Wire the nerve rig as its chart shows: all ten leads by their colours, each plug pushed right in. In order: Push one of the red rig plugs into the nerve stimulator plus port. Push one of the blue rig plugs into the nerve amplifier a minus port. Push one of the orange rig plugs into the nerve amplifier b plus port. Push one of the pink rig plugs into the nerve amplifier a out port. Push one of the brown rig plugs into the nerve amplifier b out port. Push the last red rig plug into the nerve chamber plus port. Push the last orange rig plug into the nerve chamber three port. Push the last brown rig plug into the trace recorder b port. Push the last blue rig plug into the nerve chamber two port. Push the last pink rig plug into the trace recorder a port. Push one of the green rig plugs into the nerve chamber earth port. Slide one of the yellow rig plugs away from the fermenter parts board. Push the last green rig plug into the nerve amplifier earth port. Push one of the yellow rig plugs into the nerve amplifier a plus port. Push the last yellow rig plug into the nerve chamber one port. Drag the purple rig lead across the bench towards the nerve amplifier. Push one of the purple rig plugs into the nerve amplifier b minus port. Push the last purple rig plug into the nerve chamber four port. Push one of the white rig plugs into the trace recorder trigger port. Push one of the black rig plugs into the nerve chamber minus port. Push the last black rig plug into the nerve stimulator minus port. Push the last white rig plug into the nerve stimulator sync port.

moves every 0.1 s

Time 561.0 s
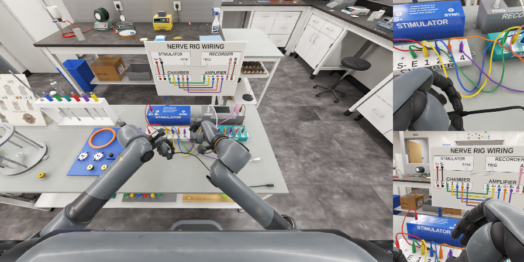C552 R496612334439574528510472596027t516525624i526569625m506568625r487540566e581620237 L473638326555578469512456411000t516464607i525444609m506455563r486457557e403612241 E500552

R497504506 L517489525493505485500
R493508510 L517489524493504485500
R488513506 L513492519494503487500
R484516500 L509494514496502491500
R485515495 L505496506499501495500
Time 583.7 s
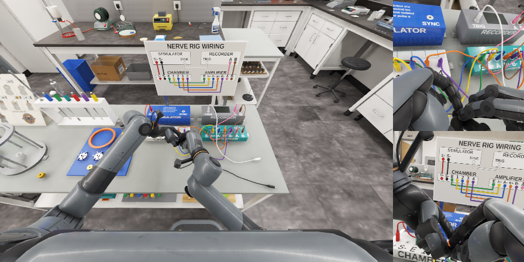C552 R483627334447576538515464592000t514541624i524556624m506559625r486543556e565623230 L480632336567560457495446416000t515465607i525442610m506455564r486457556e407612256 E500552

Lt500503500i500498499
Lt501506500i501494499m500500501r500500501
Lt502508501i501493499m500501505r500501505
Lt502509502m500502507
Lt502507502i500499501m500501507r500501505
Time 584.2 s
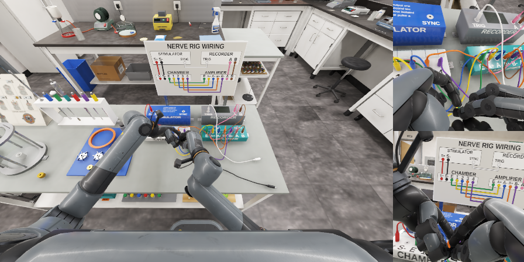C552 R483626334447576538515464592000t514541624i524556624m506559625r486543556e565623230 L480633336567560457495446416008t516471606i526436608m506456567r487458559e407612256 E500552

Lt503505502m500500506r500501505
Lt503503501i500501500m500499504r500501505
L499498501t503500500
L494494504
L487488508t502498499
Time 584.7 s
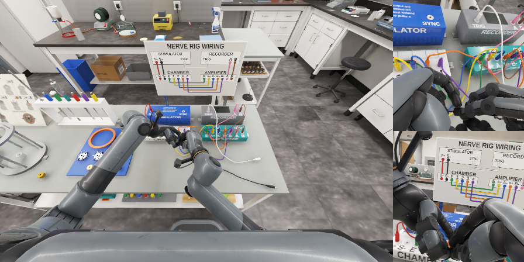C552 R483627334447576538515464592000t513542624i524554624m506560625r486543556e565624231 L479632337567560457495446416014t518477609i526436609m506456574r487460566e407611256 E500552

L483485511t501497499
L483485511t499496499
L489490507t498496500
L495497502
hold
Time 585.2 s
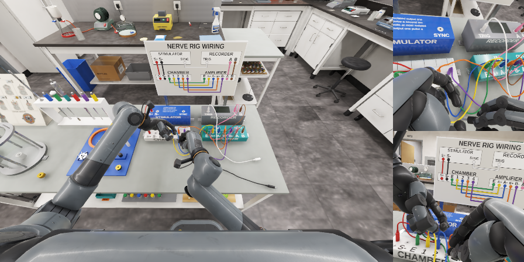C552 R483627334447576538515464592000t513542624i524554624m506560625r486543556e565624230 L473626341567560457495446416009t517472608i526436609m506456574r487459566e405609259 E500552

L500500500
L499500500
L492500500501499503500
L483501498503499506500
R494499504500498498500 L471501496506498510500
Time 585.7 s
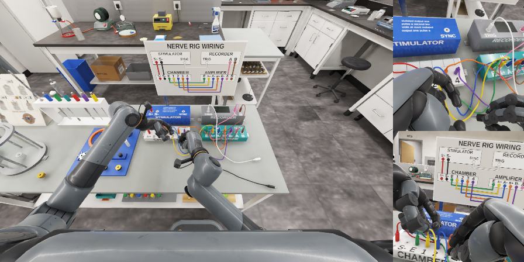C552 R483627335447576538514464592000t513542624i524554624m506560625r486543556e565624230 L467626340564566460499448414009t517471608i526436609m506456574r487459566e403608258 E500552

R487499510499496494500 L461501495508497514500
R479499516499493490500e500499547 L457501495508497515500
R473500521498491487500e501495561 L457501496508498515500
R471499525498490486500e498488568 L458502496508498516500
R470498524498490486500e493483565 L458502495508497516500
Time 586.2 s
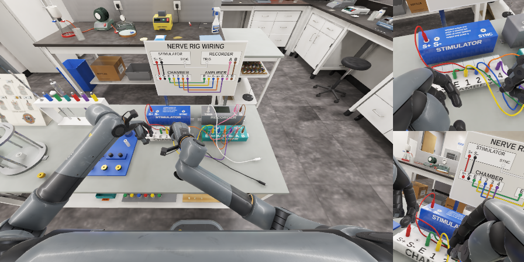C552 R470627345459587529493466594000t513542624i524554624m506560625r486543556e564622255 L444628338543586475516465408009t517471608i526436609m506456574r487459566e393602247 E500552

R471498523498490486500e491478563 L457502495508497516500
R470498523498490486500e489471562 L458502494508497516500
R470499524498490486500e487464560 L458502494508497516500
R470499524498490486500e482459555 L458502495508497515500
R470499524498490486500e474462544 L458503495507497515500
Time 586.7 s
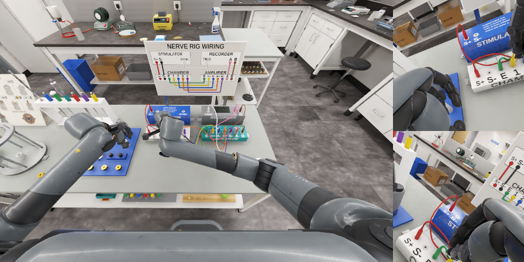C552 R456627356477595520470473592000t513542624i524554624m506560625r486543556e557605288 L422629336520597489528484405009t517471608i526436609m506456574r487460566e386596235 E500552

R470500524498490486500e466467532 L459503495507497516500
R469503523498490486500 L466502495507498513500
R470507522498490487500 L475501497505499509500
R477521516499492490500e465476508 L487501498503499505500
R485536510499495494500e476482505 L496501499
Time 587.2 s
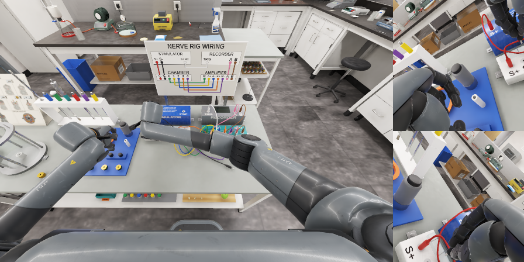C552 R441633368500599514449488585000t513542624i524554624m506560625r486543556e537588300 L406630335500600500533500406009t517471608i526436609m506456574r487460566e385592226 E500552

R494538505e487489503
R499530502500499500500e495495501
R500517499e499499500
L500500500
R500501499
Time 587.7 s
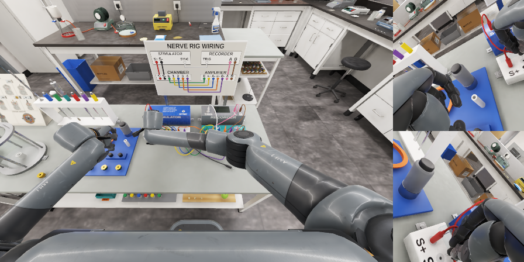C552 R440643369501599514448488584000t513542624i524554624m506560625r486543556e533585300 L405629335500600500533500406009t517471608i526436609m506456574r487459566e384592226 E500552

hold
hold
hold
hold
R500502498
R500505497e501498501
